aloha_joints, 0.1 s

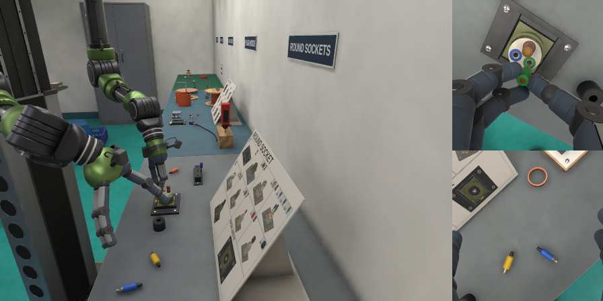R joints 26 -13 105 51 -72 62, 490 -308 200, 55 -12 -83, -30 -95 -6, 126, tips 0 -75 146, 12 74 147, -12 74 147. L joints -36 -10 93 3 -49 169, 373 10 99, -3 10 -99, 71 -70 -10, 0, tips 0 8 145, 12 -14 147, -12 -5 145. Torso joints 841. Base. Camera 777 -728 531, -23 90 -37, 97 24 0
[-0.634, -0.169, 1.620, 0.059, -0.849, 2.947, 0.00, 0.000, 0.008, 0.145, 0.012, -0.014, 0.147, -0.012, -0.005, 0.145, 0.450, -0.231, 1.828, 0.889, -1.254, 1.080, 1.00, 0.000, -0.075, 0.146, 0.012, 0.074, 0.147, -0.012, 0.074, 0.147, 0.841, 0.000, 0.000, 0.000]

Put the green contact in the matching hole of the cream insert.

[-0.646, -0.154, 1.603, 0.032, -0.862, 2.966, 0.00, 0.000, 0.003, 0.144, 0.012, -0.007, 0.145, -0.012, -0.005, 0.145, 0.450, -0.231, 1.828, 0.889, -1.254, 1.080, 1.00, 0.000, -0.075, 0.146, 0.012, 0.074, 0.147, -0.012, 0.074, 0.147, 0.841, 0.000, 0.000, 0.000]
